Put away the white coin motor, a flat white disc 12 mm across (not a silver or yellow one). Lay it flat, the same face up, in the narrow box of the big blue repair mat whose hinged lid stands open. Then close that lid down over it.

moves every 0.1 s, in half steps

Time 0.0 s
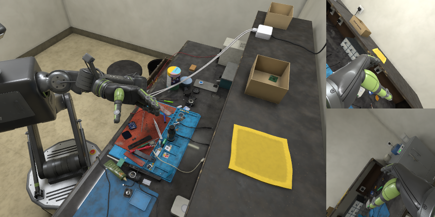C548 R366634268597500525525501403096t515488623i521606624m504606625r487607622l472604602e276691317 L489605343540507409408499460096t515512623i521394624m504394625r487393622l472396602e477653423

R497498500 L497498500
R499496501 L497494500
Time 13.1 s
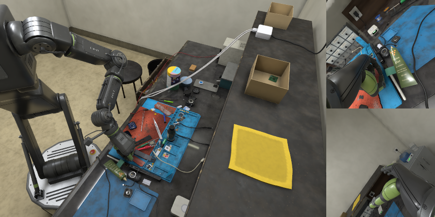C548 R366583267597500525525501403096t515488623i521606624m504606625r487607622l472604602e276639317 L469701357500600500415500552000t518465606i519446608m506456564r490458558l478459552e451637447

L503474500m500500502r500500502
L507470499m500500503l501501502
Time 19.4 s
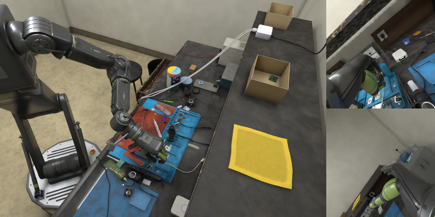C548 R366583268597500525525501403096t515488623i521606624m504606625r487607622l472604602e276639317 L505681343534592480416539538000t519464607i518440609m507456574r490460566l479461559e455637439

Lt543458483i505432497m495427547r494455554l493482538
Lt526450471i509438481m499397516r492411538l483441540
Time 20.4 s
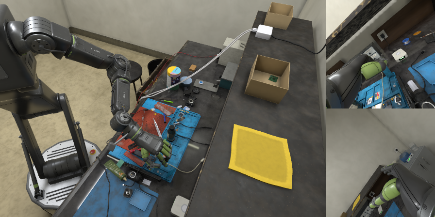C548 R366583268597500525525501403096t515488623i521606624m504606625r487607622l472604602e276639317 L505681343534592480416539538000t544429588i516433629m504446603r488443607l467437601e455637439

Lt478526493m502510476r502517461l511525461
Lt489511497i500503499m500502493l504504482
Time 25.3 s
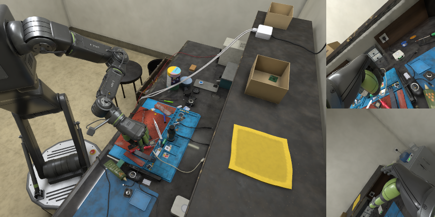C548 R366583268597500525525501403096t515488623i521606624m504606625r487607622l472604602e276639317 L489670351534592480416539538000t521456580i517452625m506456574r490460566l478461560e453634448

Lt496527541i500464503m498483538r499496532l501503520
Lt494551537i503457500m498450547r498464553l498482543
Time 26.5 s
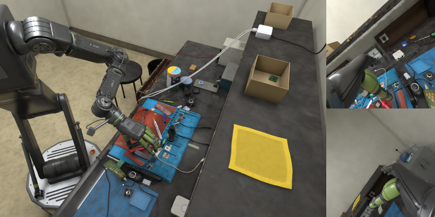C548 R366583268597500525525501403096t515488623i521606624m504606625r487607622l472604602e276639317 L489670351534592480416539538096t515512623i521398625m504394625r487393622l472398604e453634448

hold
hold
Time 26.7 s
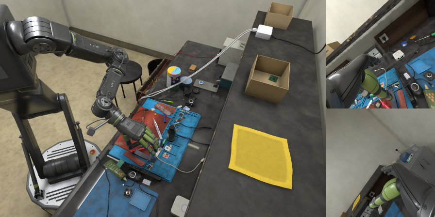C548 R366583268597500525525501403096t515488623i521606624m504606625r487607622l472604602e276639317 L489670351534592480416539538096t515512623i521395624m504394625r487393622l472399604e453634448

hold
hold
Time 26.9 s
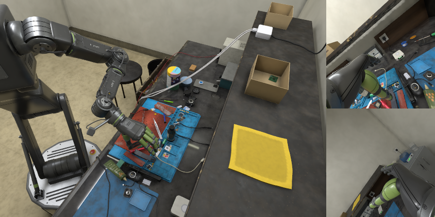C548 R366583268597500525525501403096t515488623i521606624m504606625r487607622l472604602e276639317 L489670351534592480416539538096t515512623i521394624m504394625r487393622l472399604e453634448

hold
hold
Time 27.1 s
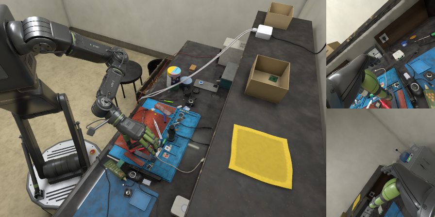C548 R366583268597500525525501403096t515488623i521606624m504606625r487607622l472604602e276639317 L489670351534592480416539538096t515512623i521394624m504394625r487393622l472399604e453634448

hold
hold
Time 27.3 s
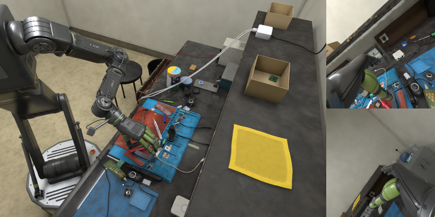C548 R366583268597500525525501403096t515488623i521606624m504606625r487607622l472604602e276639317 L489670351534592480416539538096t515512623i521394624m504394625r487393622l472399604e453634448

hold
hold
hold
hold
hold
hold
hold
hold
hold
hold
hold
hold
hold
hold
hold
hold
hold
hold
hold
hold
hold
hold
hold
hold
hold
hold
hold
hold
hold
Ll500498499
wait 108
done
